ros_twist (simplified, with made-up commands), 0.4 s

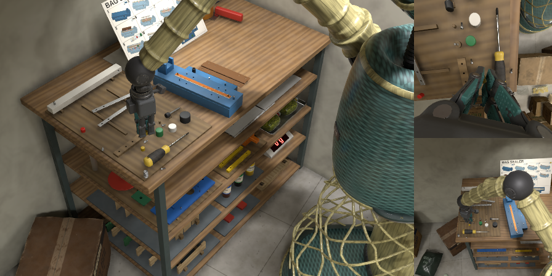R 775 -101 105, 1 0 -100, -43 90 0, 8. Base. Camera 601 1131 1276, -1 -71 -70, -100 1 0

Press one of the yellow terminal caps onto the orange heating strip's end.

twist: {linear: {x: -0.203, y: -0.158, z: 0.003}, angular: {x: 0.01, y: 0.00, z: 0.38}}
gripper: {position: 0.000}
cmd_vel: {linear: {x: 0.000, y: 0.000}, angular: {z: 0.000}}
